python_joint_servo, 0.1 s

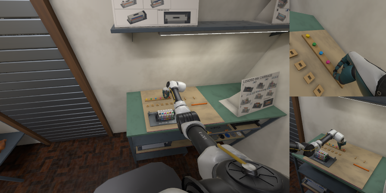R joints 45 22 48 33 -58 -29, 641 -415 34, 4 0 -100, 98 17 4, 1, tips 15 35 124, 16 58 125, 6 44 70, -10 40 61, -21 39 56. Torso joints 398. Base. Camera 77 -30 665, 69 -22 -69, -31 -95 0
arm.servo_j([0.791, 0.377, 0.830, 0.571, -1.017, -0.505])
arm.gripper.move(0.001)
arm.move_thumb(0.015, 0.035, 0.124)
arm.move_index(0.016, 0.058, 0.125)
arm.move_middle(0.006, 0.044, 0.070)
arm.move_ring(-0.010, 0.040, 0.061)
arm.move_little(-0.021, 0.039, 0.056)
torso.move(0.398)
base.move(0.000, 0.000, 0.000)

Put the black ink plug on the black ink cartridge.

arm.gripper.move(0.000)
arm.move_thumb(0.016, 0.044, 0.121)
arm.move_index(0.017, 0.049, 0.122)
arm.move_middle(0.006, 0.044, 0.067)
arm.move_ring(-0.010, 0.040, 0.058)
arm.move_little(-0.021, 0.039, 0.054)
